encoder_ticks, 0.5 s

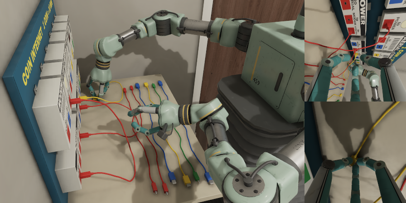R joints 91 47 -104 69 111 -75 -111, 637 -396 870, 25 0 -97, -88 42 -22, 11, tips 0 -16 145, 10 7 144, -10 7 144. L joints 79 26 -97 132 26 -91 -34, 525 -36 1010, 84 -48 -26, 45 32 84, 30, tips 0 23 146, 20 -11 147, -20 -11 147. Torso joints 339. Base. Camera 617 566 1504, -19 -79 -58, -97 24 0
3081,2586,863,2833,3309,1189,782,11,0,-16,145,10,7,144,-10,7,144,2945,2349,941,3548,2348,1010,1657,30,0,23,146,20,-11,147,-20,-11,147,339,0,0,2048

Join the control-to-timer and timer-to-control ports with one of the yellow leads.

3084,2608,851,2806,3329,1200,1007,0,0,-12,144,7,4,142,-8,5,142,2945,2348,941,3548,2348,1011,1657,30,0,22,146,20,-11,147,-20,-12,147,339,0,0,2048
